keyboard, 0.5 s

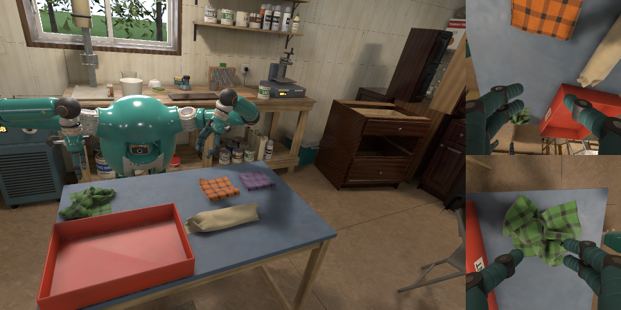R -503 539 803, 1 100 -3, -42 3 91, 49, tips 0 -34 145, 12 32 147, -12 33 146. L -64 476 932, -32 91 -25, 59 -1 -80, 49, tips 0 34 146, 12 -33 147, -12 -32 147. Base. Camera 689, 5 46 89, 99 -11 0

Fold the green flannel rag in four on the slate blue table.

L> a32 r3 s7 i1 e6 l5
